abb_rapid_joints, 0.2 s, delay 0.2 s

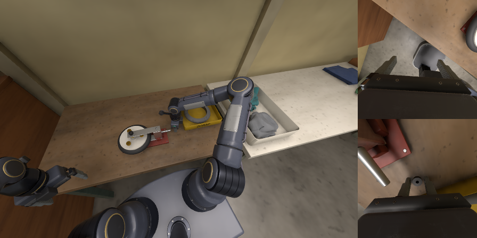R joints 32 56 48 106 -73 62 -6, 452 -176 814, 1 0 -100, 88 -47 0, 36. L joints 0 -15 -17 129 -27 62 16, 252 337 992, 0 0 -100, 36 -93 0, 110. Torso joints 503. Base. Camera 40 -28 1508, 55 -23 -80, -38 -92 0
T_ROB_R: MoveAbsJ [32.3,55.7,48.2,106.3,-73.3,62.2,-5.6], vmax, fine, tool0;
T_ROB_R: g_MoveTo 35.6;
T_ROB_L: MoveAbsJ [-0.1,-14.6,-17.4,128.5,-26.8,61.7,15.9], vmax, fine, tool0;
T_ROB_L: g_MoveTo 110.0;
Set_torso [503.2];
Set_base [0.0,0.0,0.0];

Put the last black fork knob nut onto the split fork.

T_ROB_R: MoveAbsJ [32.3,55.7,48.1,106.2,-73.2,62.2,-5.7], vmax, fine, tool0;
T_ROB_R: g_MoveTo 0.0;
